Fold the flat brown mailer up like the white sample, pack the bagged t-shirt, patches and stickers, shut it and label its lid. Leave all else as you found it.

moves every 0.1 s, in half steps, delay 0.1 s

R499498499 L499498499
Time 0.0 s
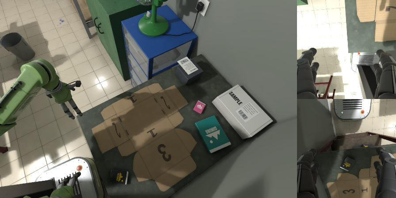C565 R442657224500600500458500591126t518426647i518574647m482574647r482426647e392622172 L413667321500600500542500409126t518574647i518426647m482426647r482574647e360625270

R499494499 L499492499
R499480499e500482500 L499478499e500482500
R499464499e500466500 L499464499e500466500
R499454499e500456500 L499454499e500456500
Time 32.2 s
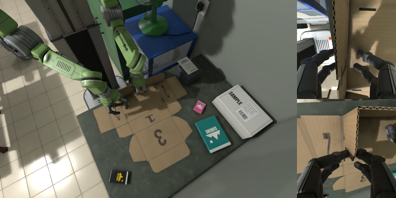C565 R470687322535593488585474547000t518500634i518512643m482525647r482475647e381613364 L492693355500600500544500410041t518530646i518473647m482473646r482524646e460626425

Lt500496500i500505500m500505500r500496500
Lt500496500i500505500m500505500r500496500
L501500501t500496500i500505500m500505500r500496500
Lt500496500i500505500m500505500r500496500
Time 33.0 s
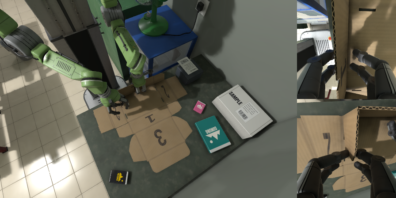C565 R470687322535593488585474547000t518500634i518512643m482525647r482475647e381613364 L492693355500600500544500410019t518520646i518484647m482484646r482515646e460626425

Lt500496500i500505500m500505500r500496500
Rt500503499i500492497 Lt500496500i500505500m500505500r500496500
Rt500501500i500499500 Lt500496500i500501500m500501500r500496500
Rt500499500i500501500m500501500r500499500 Lt500496500r500496500
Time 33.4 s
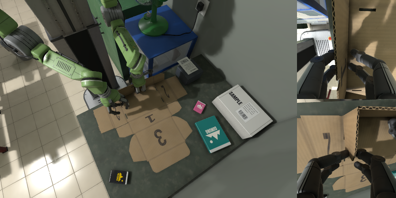C565 R470687322535593488585474547000t518500634i518512643m482525647r482475647e381613364 L492693355500600500544500410010t518515646i518489647m482489647r482511646e460626425

Rt500498500i500501500m500502500r500498500 Lt500496500r500495500
Rt500497501i500501500m500503500r500497500 Lt500496500r500495500
Rt500495502i500503500m500504500r500496500 Lt500496500
Rt500480508i500515501m500508500r500491500 Lt500496500m500500499r500500499
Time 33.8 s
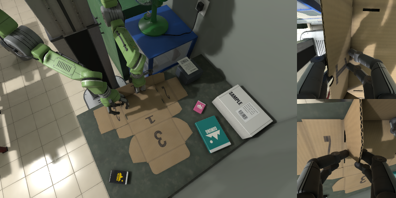C565 R469688322534593488585475547000t518498634i518514644m482527647r482473647e381613364 L492693355500600500544500410006t518510646i518488647m482488647r482507647e460626425

Rt500472510i500521502m500513500r500487500 Lt500496500r500501499
Rt500470509i500522502m500514500r500486500 Lt500497499i500508497m500508497r500493497
Rt500479505i500515502m500509500r500491500 Lt500490494i500519491m500519491r500481491
Ri500509501m500503500r500497500 Lt500483490i500528485m500529485r500472485
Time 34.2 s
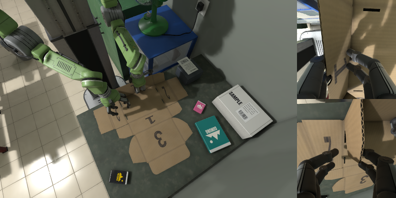C565 R469688322534593488585475547044t518472645i518532646m482538647r482462647e381613364 L492693355500600499544500410003t518507647i518488647m482487647r482507646e460626425

Rt500495501i500504500 Lt500482489i500529483m500529483r500471482
Rt500497500r500501500 Lt500484491i500528484m500529484
Lm500528485
Lr500471483
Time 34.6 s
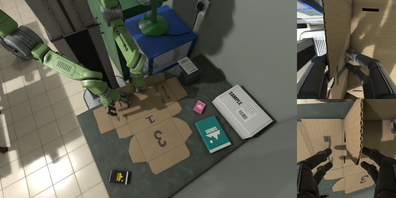C565 R469688322534593488585475547064t518460647i518540647m482541647r482458647e381613364 L492693355500600499544499410000t518505645i518491646m482490646r482505646e460626425

Lm500527485
R496482496
R493452487
R493434470503498497500 L500484500494500497500
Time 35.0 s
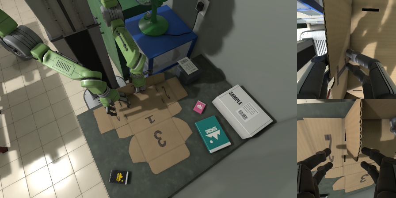C565 R469685322534593488585475547066t518459647i518541646m482541647r482459647e381613364 L492693355500600499544499410000t518505645i518491646m482490646r482505646e460626426

R492436449507498493500 L500454497484500493500
R492450426511496489500 L501432496476500487500
R495470409514494483500 L501426496473500484500
R496486397517494480500 L501428496473500487500
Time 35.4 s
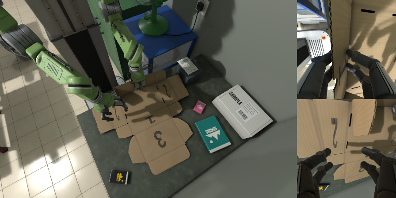C565 R468673309541591495581466547066t518459647i518541646m482541647r482459647e382610363 L493683354506599486543484411000t518505645i518492646m482491646r482504646e457624431

R497496395517494480500 L503428494473500487500
R499514411514494483500 L503444494480500489500i500525486
R500542438511496489500 L500474497490500493500
R503564469506498494500
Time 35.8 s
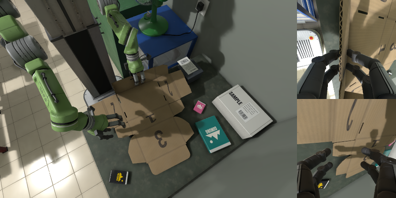C565 R467674289553585508573450546066t518459647i518541646m482541647r482459647e391610349 L493669353514594470541466415000t518505645i518492645m482491645r482504646e453621441

R506572492
R514560509499502499500
R527534521
R535516524 L499516504506500503500
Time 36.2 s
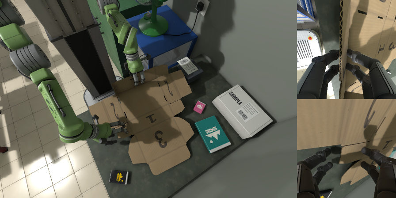C565 R470688287555583510572447545066t518459647i518541646m482541647r482459647e394613342 L493670352515594469541466415000t518505645i518492645m482491645r482504646e453621442

R541504524 L497546506517500509500
R532500518 L497568506525500514500
R514500509 L497574506528500514500
R510488504 L497576506530500513500
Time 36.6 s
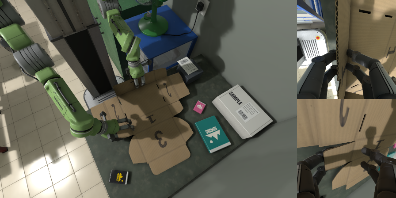C565 R477689291554584510572448545066t518458646i518541646m482541647r482458647e397613342 L493681354508598482543480412000t518505645i518492645m482491645r482504646e455623436

R518468510 L496576507530500513500
R528458517 L496556507521500510500
R535458521 L496526507510500504500
R542466523
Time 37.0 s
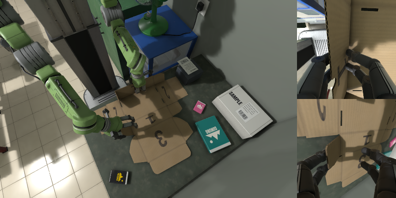C565 R482683293554583510572448545066t518459646i518541646m482541647r482457647e398612343 L492694355500600499544499410000t518504645i518491646m482491646r482504646e460626426

R547478524r500503499 L497508506503502500500
R549488524
R551502526
R548516526r500501500
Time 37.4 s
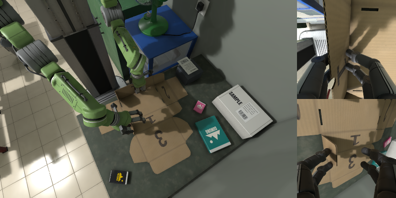C565 R492679298554584510572448545067t518458647i518541646m482541647r482459646e402610343 L492694355500600499544499410000t518504645i518491646m482491646r482504646e460626425

R542528523t500502500
R535534518r500499500
R525538514500500500500
R510512507r500499500
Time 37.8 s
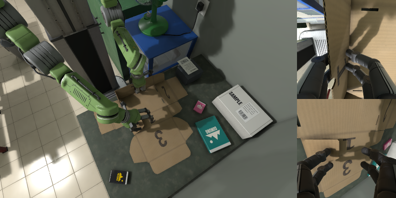C565 R501685302554584510572448545066t518459646i518541646m482541647r482460646e409610342 L492694355500600499544499410000t518504645i518491646m482491646r482504646e460626425

R494460500t501501500
R476426496
R462418493
R441436491503500500500
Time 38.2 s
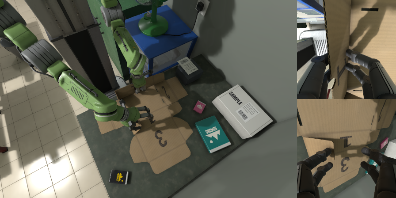C565 R499677302554584509573448545065t519460646i518541646m482541647r482459646e407609343 L492694355499600499544499410000t518504645i518491646m482491646r482504646e460626425

R417466490504500499500t499499500 Li500527485r500471481
R400488490506498500500 L499494504496502496500
R394494490506498500500 L499468504486502491500
R393494491504498499500 L500444500476500487500
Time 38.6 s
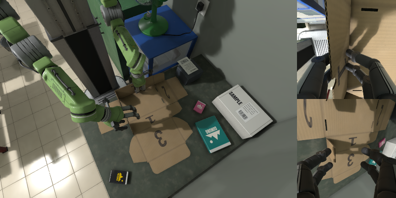C565 R481670300555583512572446544065t518459646i518541646m482541647r482459646e396609348 L492692355501600496544496410000t518505645i518491646m482491646r482504646e459626426

R393494491504500499500 L499436499472500486500
R393496491506500500500 L500436500472500486500
R394496490 L500436500472500486500
R402506490504498501500 L501452499479500490500
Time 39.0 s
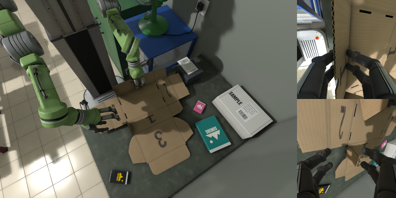C565 R459669298556582515571444542066t518459646i518541646m482541647r482459646e386609354 L493679354511596476542473414000t518505645i518492646m482491646r482504646e454622438

R412524491506498500500 L500478500
R435544494 L500496500499500499500
R467564498
R496568504 L500500500
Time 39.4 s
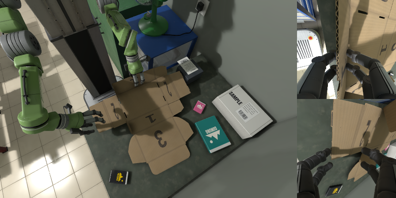C565 R443675296556581517571443541066t518459646i518541646m482541647r482459646e382610357 L493674354514594469541466416000t518505645i518492646m482491646r482504646e452620443

R511560509
R523542514 L499520501508500503500
R532520518 L499558504525500511500
R530504516 L499584504538500518500
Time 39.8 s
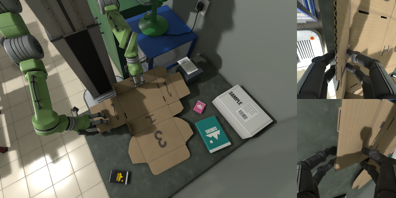C565 R446687299555581518571443541066t518459646i518541646m482541647r482459646e383614356 L492678354512596474542471414000t518505645i518492646m482491646r482504646e453621442

R514500509 L500592503542500520500
R510484504 L499570501534502517500
R518454510r500501501 L497532503
R528434517 L497506506504500501500
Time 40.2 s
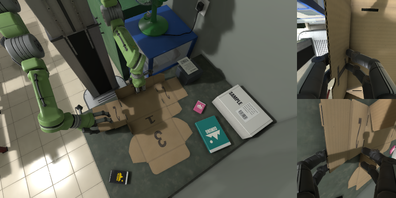C565 R450685300555582517571443541066t518458646i518541646m482541647r482458646e383614357 L492694354500600499543499410000t518504645i518491646m482490646r482504645e460625426

R534430520 Li500527484r500473483
R541434521
R547438524r500503499
R552446527r500504499
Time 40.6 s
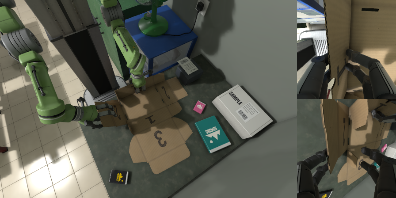C565 R458670304555582517571443541066t518458647i518541646m482541647r482456647e383610359 L492694355500600499544499410000t518504645i518491646m482490646r482504646e460625425

R556454528r500504499
R561462530r500504500
R565470531
R568478534
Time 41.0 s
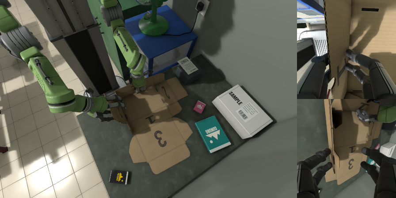C565 R471661310555582517571443541066t518458647i518541646m482541647r482458646e385608358 L492694355500600499544499410000t518504645i518491646m482490646r482504646e460625425

R568488534r500503500
R558496530
R547500524
R528504517
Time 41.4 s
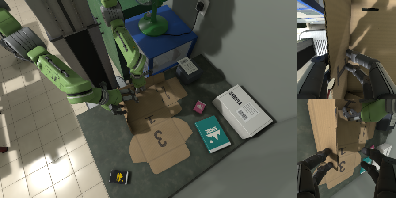C565 R484659317555582517571443541066t518458647i518541646m482541647r482460647e390607356 L492694355500600499544499410000t518504645i518491646m482490646r482504646e460625425

R511502509
Rt501501500
Rr500501500
hold
Rt500502500
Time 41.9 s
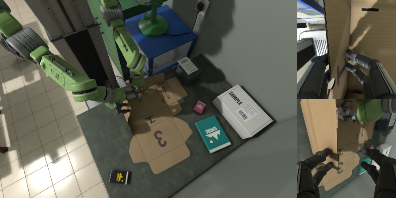C565 R487660318555582517571443541066t519458647i518541646m482541647r482460646e392607355 L492694355500600499544499410000t518504645i518491646m482490646r482504646e460625425

hold
R499498504
hold
Rr500499500
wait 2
R506494460494502506500t500501500i500494500m500495500r500506500
